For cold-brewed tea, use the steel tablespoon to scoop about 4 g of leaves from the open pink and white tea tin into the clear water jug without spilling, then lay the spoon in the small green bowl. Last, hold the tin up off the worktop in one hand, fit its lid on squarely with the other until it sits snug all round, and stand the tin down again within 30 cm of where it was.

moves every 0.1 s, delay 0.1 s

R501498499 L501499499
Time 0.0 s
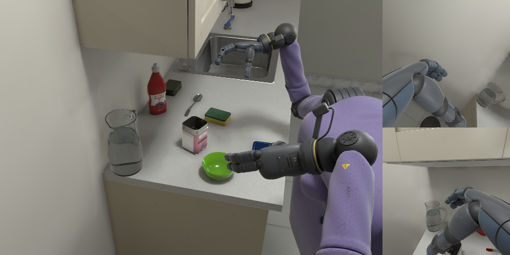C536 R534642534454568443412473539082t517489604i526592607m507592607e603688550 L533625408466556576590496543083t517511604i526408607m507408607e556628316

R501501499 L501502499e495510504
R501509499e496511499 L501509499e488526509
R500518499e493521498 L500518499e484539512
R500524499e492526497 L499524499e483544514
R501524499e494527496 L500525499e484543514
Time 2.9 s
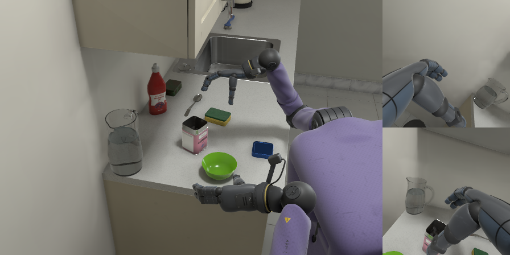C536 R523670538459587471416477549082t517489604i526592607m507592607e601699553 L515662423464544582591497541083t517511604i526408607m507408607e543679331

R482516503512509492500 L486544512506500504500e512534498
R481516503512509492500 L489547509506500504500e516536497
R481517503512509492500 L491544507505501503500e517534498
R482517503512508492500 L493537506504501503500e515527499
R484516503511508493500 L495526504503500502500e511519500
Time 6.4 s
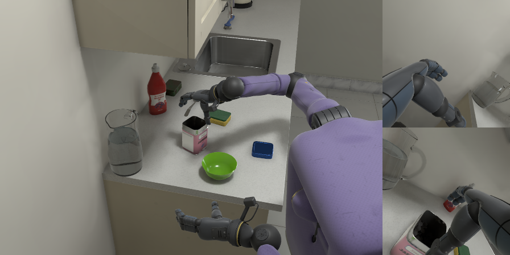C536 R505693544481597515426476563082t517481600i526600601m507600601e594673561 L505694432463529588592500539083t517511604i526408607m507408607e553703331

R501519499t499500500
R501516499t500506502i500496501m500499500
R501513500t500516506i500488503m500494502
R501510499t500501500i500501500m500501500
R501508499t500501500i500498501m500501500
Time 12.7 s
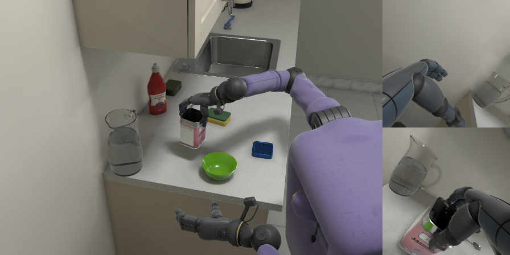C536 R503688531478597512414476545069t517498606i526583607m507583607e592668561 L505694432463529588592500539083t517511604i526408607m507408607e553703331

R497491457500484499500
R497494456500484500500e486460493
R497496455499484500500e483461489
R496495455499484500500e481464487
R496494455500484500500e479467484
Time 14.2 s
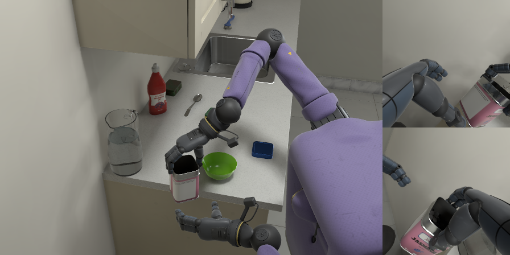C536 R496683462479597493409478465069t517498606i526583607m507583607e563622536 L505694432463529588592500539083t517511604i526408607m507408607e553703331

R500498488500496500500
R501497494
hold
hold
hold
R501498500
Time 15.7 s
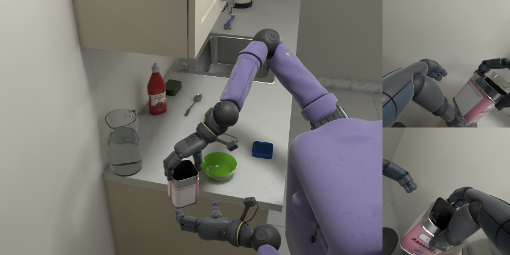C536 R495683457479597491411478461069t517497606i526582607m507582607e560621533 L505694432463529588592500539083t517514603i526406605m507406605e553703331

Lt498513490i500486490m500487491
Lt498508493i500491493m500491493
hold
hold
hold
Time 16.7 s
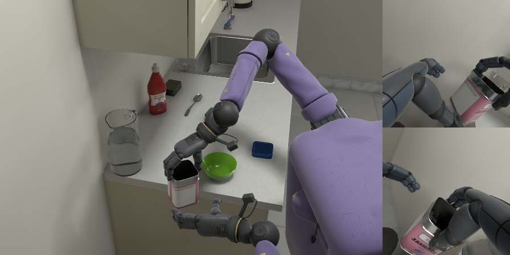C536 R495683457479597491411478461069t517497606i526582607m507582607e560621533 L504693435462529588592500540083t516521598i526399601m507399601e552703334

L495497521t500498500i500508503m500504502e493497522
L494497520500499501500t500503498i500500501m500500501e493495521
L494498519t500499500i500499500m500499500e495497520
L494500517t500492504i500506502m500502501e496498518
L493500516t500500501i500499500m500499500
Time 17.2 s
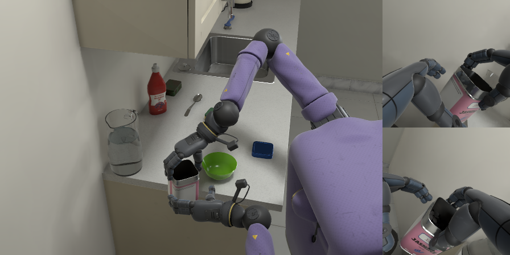C536 R495683458479597491411478461069t517497606i526582607m507582607e560620533 L501693447461529587591500541083t517520599i526401602m507401602e549702346

L494499514t500498501i500502501m500501500
L496499512t500503499i500497499m500497499
L497499509
L498498506t500502499
L499498504
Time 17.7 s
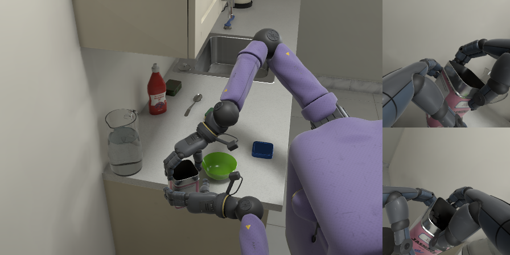C536 R495684458479597491411478461069t517497606i526582607m507582607e560620533 L498693453461529587591500541083t517519600i526401602m507401602e548702353

hold
L501499500
hold
Rt502535498 L501499499
hold
Lt500495503i500505503m500505503
Lt500494503
Li500505503m500505503
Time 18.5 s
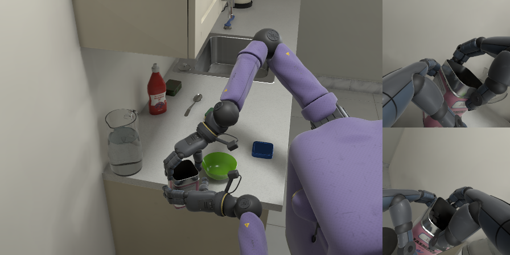C536 R495683458479597491411478461069t517497606i526582607m507582607e560620533 L497693455461529587591501541083t517517601i526403604m507403604e548702355

Lt500492503i500505502m500505502
Lt500494502i500505501m500505501
Li500505501m500505501
Li500506501m500506501
Li500506500m500506500
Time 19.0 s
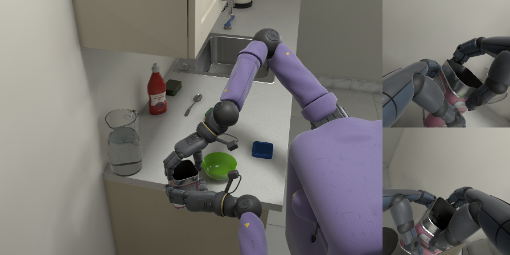C536 R495683458479597491411478461069t517497606i526582607m507582607e560620533 L497693455461529587591500541083t517509605i526410606m507410606e548702355

Lt500497501i500505500m500505500
Lt500492501i500505500m500505500
Li500499500m500499500
Li500499500m500499500
Lt500490501i500510500m500506500
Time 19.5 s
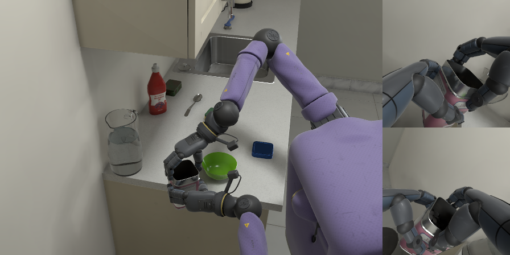C536 R495683458479597491411478461069t517497606i526582607m507582607e560620533 L497693455461529587591501541070t517501606i526415606m507415606e548702355

Lt501479501i500520499m500512500
Lt501468499i500527498m500516500
Lt501468499m500514500
Lt501466498i500527497m500515500
Lt502466497i500526497
hold
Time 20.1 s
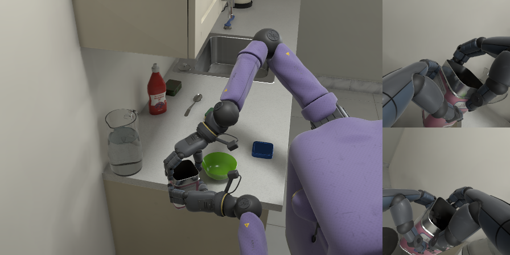C536 R495683458479597491411478461069t517497606i526582607m507582607e560620533 L497693454461529587591500541067t517500606i526417606m507417606e548702355

hold
hold
hold
hold
hold
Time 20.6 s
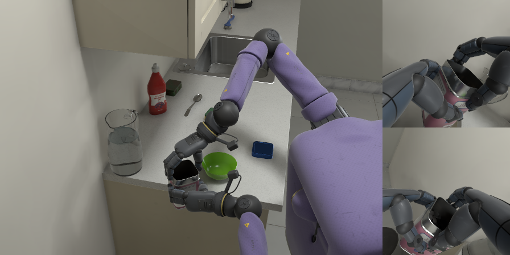C536 R495683458479597491411478461069t517497606i526582607m507582607e560620533 L497693455461529587591501541067t517500606i526417606m507417606e548702355

hold
hold
hold
hold
hold
hold
hold
Rt500534498
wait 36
Rt499531499i500480498m500491500
Rt499528500i500483499m500492500
Rt499513502i500492501m500498501
Rt500501501i500503501m500504500
R501499499t500496500i500508500m500506500
Rt500493498i500508499m500507499
Rm500506499 L502498499500500500500
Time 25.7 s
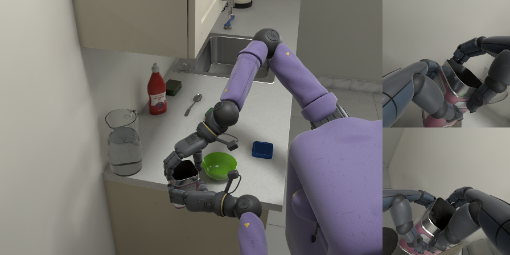C536 R495683458479597491411477461076t517494606i526586607m507586607e560620533 L497693454461529587591500541067t517500606i526417606m507417606e548702355

Rt500497499
hold
hold
hold
hold
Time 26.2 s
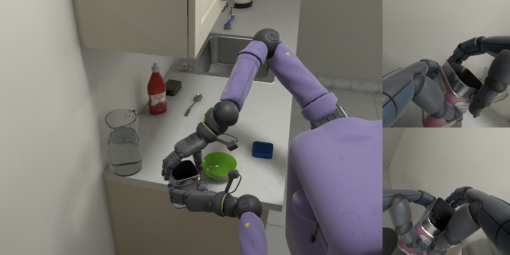C536 R495684458479597491411477461082t517488604i526592606m507592606e560620533 L497693455461529587591500541067t516500606i526417606m507417606e548702355

Rt500501500
hold
hold
L501498499
hold
hold
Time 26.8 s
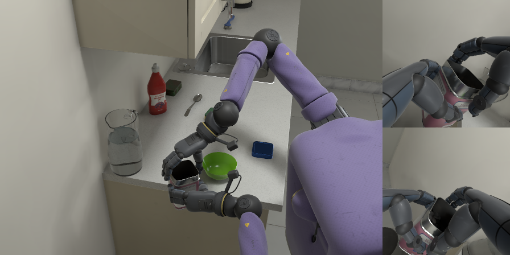C536 R495684458479597491411478461082t517489604i526592606m507592606e560620533 L497693454461529587591500541067t517500606i526417606m507417606e548702355

hold
hold
hold
hold
hold
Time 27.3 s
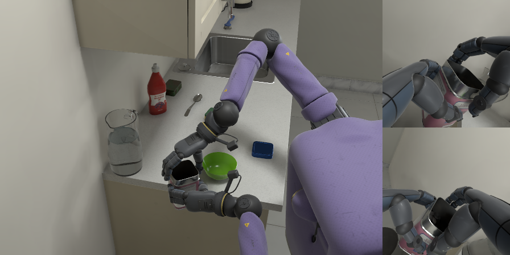C536 R495684458479597491411478461082t517489604i526592606m507592606e560620533 L497693455461529587591500541067t516500606i526417606m507417606e548702355

hold
hold
hold
hold
hold
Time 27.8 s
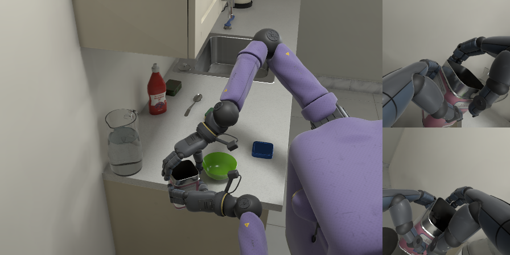C536 R495684458479597491411478461082t517489604i526592606m507592606e560620533 L497693455461529587591500541067t516500606i526417606m507417606e548702355

hold
hold
hold
hold
hold
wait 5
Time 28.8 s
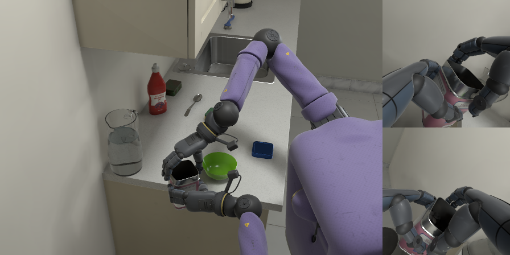C536 R495684458479597491411478461082t517489604i526592606m507592606e560620533 L497693455461529587591500541067t516500606i526417606m507417606e548702355

hold
hold
hold
hold
hold
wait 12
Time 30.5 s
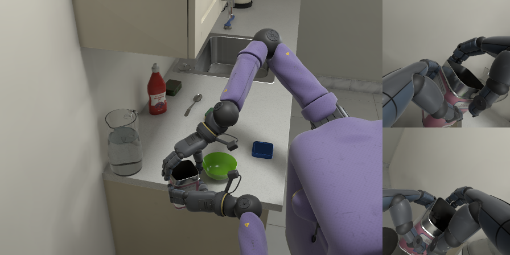C536 R495684458479597491411478461082t517489604i526592606m507592606e560620533 L497693455461529587591500541067t516500606i526417606m507417606e548702355

hold
hold
hold
hold
hold
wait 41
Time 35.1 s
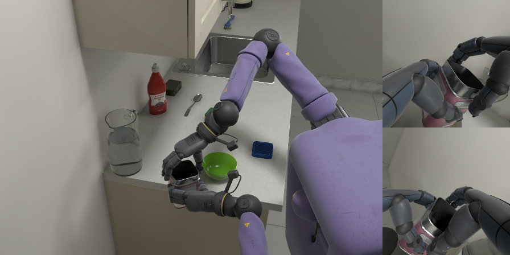C536 R495684458479597491411478461082t517489604i526592606m507592606e560620533 L497693455461529587591500541067t516500606i526417606m507417606e548702355

hold
hold
hold
hold
hold
hold
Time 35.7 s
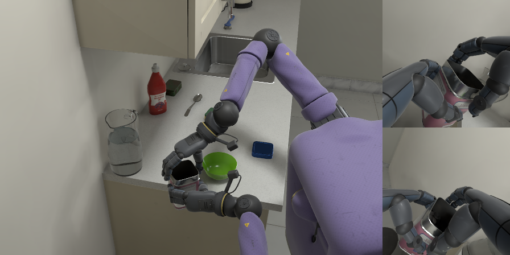C536 R495684458479597491411478461082t517489604i526592606m507592606e560620533 L497693455461529587591500541067t516500606i526417606m507417606e548702355

hold
hold
R502495499
R502491499
R501484499e504496500
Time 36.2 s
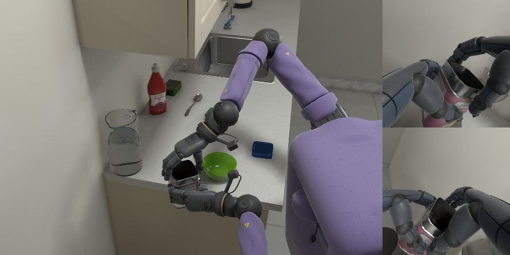C536 R495683458479597491411478461082t517489604i526592606m507592606e560620533 L497693455461529587591500541067t516500606i526417606m507417606e548702355

R501479500
R502476507500501500500
R503475515500503499500
R504480528500506498500
R505486539500508498500
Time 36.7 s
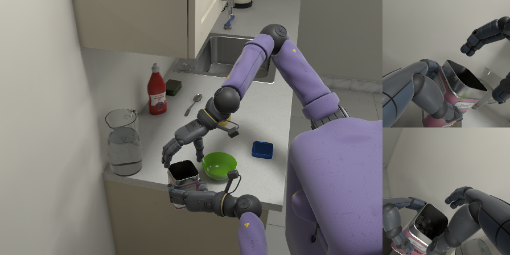C536 R496673461480598492410478463082t517489604i526592606m507592606e566617535 L497693454461529587591500541067t516500606i526417606m507417606e548702355

R506493547500510497500
R507500551500511497500
R507506552500511497500
R508510552500511497500e521536527
R508512552501511497500e520541525
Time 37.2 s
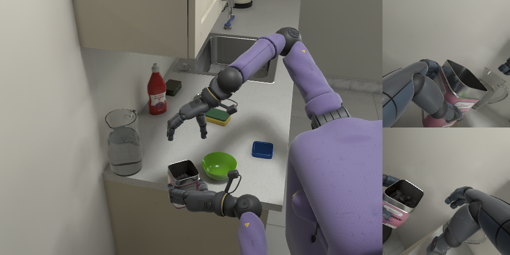C536 R499672489484599494403484482082t517489604i526592606m507592606e582632553 L497693455461529587591500541067t516500606i526417606m507417606e548702355

R508514552501511496500
R508514552501511496500
R508513551500510497500
R509514552500510497500
R509514552501511497500
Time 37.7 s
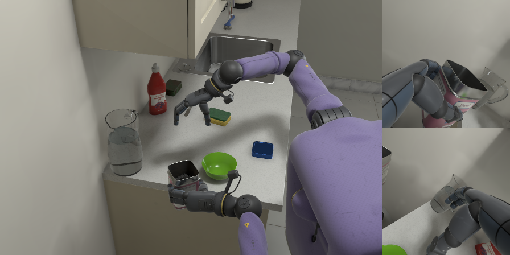C536 R502680515490599496401489499082t517489604i526592606m507592606e590654561 L497693454461529587591500541067t516500606i526417606m507417606e548702355

R508514552501511497500e508548498
R508513552501511497500e509535496
R509514552501511496500e508527496
R509514553500511497500e507521496
R508514553500511497500
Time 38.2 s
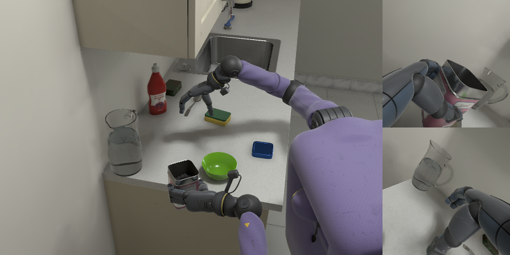C536 R506689543495600498402496519082t517489604i526592606m507592606e595681560 L497693454461529587591500541067t516500606i526417606m507417606e548702355

R509513552501511497500
R509513552501511497500
R508513550501511497500
R507511546500510497500
R507510539500508497500
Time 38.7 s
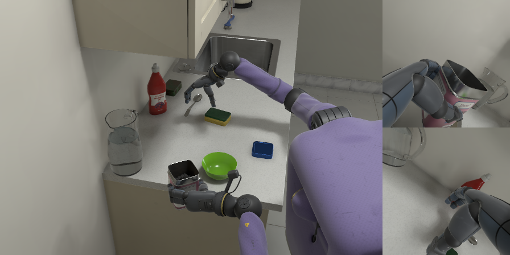C536 R511697572501600498408502538082t517489604i526592606m507592606e598687558 L497693455461529587591500541067t516500606i526417606m507417606e548702355

R505506527501506498500
R503503516501504499500
R502500507
hold
hold
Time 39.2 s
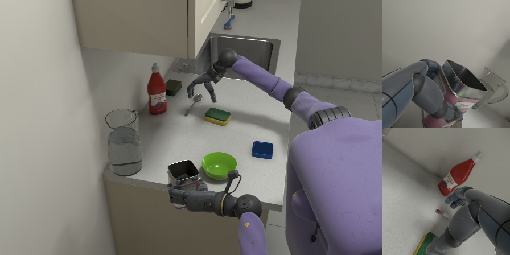C536 R512701586505600497412505547082t517489604i526592606m507592606e597686559 L497693455461529587591500541067t516500606i526417606m507417606e548702355

hold
hold
hold
R502498498
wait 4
R501499499
R500500501
R498501503499500499500
R496502504499499499500e492499499
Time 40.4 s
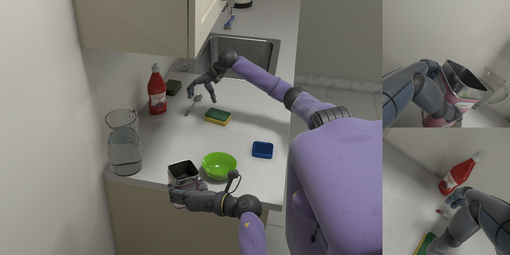C536 R512702586505600498412505547082t517489604i526592606m507592606e597686559 L497693455461529587591500541067t516500606i526417606m507417606e548702355

R495504506499499499500e489501498
R495506507499498499500e489501498
R494506508499498499500e488498499
R493506509499498499500e486497499
R494505510500498498500e485497498
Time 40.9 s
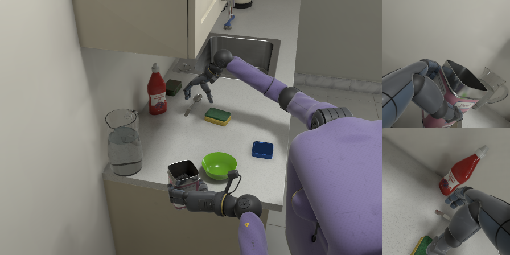C536 R509705589507600495411509544082t517489604i526592606m507592606e592685558 L497693455461529587591500541067t516500606i526417606m507417606e548702355

R494505510500498498500e485496498
R495505510500498498500e485494498
R496504511500498498500e485493498
R496502511500498498500
R497502510501498498500
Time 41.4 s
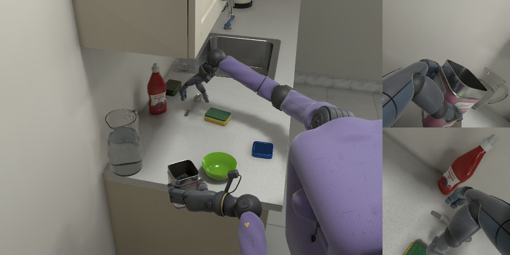C536 R505709595512599495409513540082t517489604i526592606m507592606e585683557 L497693455461529587591500541067t516500606i526417606m507417606e548702355

R499500510501498498500
R501500509
R501499508501499499500e492494498
R502499507e492493500
R502498506501499499500e493493499
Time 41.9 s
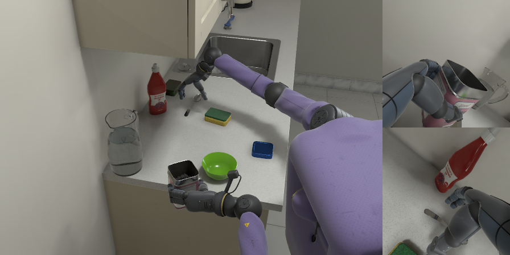C536 R503710601515599496409516537082t517489604i526592606m507592606e579679556 L497693455461529587591500541067t516500606i526417606m507417606e548702355

R502498503
R502498501
hold
hold
hold
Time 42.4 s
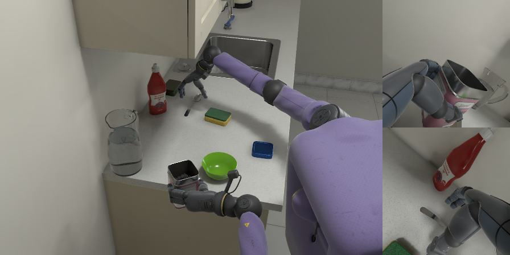C536 R503710603516599497408516537082t517489604i526592606m507592606e577677556 L497693455461529587591500541067t516500606i526417606m507417606e548702355

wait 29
R502500499t500515501i500490500m500490500
R501502499t500518501i500487500m500487500
R500506499500499500500t500516501i500487500m500487500
R499509499501498499500t500513500i500488500m500488500
R498512499501498500500t500506500i500488500m500488500
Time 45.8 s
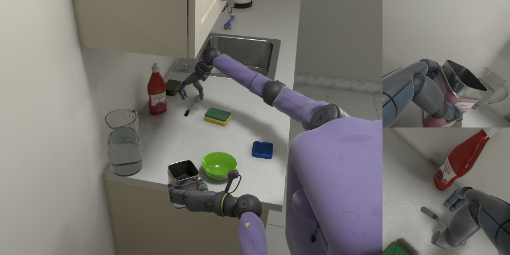C536 R503713604517599497408517536056t517507605i526578606m507578606e576678556 L497693455461529587591500541067t516500606i526417606m507417606e548702355

R498513499500498500500t500502500i500497500m500497500
R498513499t500509500i500495500m500498500
R499511499501499500500t500502500i500496500m500496500
R501508499t501509499i500492499
R501506499t500498500i500497500
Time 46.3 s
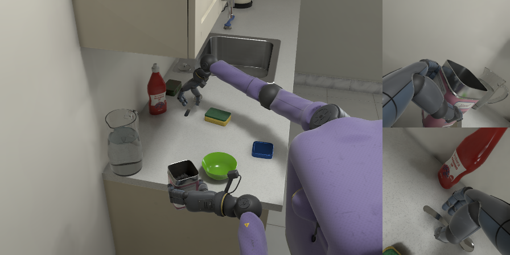C536 R501720604517598498407517533037t517515605i526568606m507568606e574680554 L497693455461529587591500541067t516500606i526417606m507417606e548702355

R501503499
R502501498i500501500
hold
hold
hold
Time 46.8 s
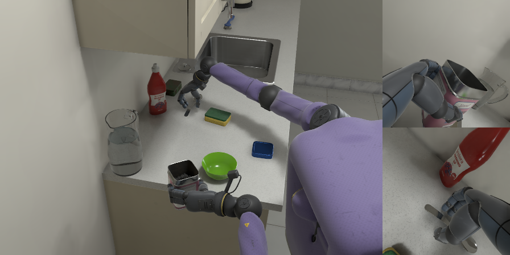C536 R501722604517598499407517533038t517513605i526567606m507567606e574681554 L497693455461529587591500541067t516500606i526417606m507417606e548702355

hold
R501499499
R501501499
R501502498
R502503498
R502503498
